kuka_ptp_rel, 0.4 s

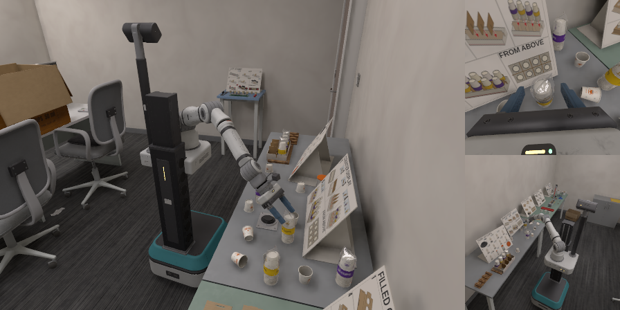R joints 128 63 58 -124 -22 -71, -422 -719 900, -18 -73 -66, -97 24 1, 74. Torso joints 485. Base. Camera -1353 -864 1606, 84 33 -43, 37 -93 -1

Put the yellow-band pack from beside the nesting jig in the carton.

PTP_REL {A1 -0.21, A2 1.61, A3 -2.46, A4 -1.85, A5 -0.33, A6 2.11}
GRIP(57.4)
